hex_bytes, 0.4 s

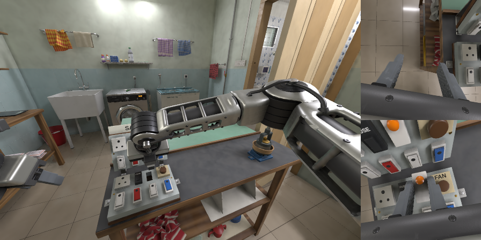R -108 294 342, -16 84 52, 95 -1 31, 24. L -342 257 214, -7 85 52, 99 0 13, 59. Base. Camera 408, 0 39 92, 100 0 0

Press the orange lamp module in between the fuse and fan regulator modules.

76978C8D98318037CFE04800800800800800800779800800800
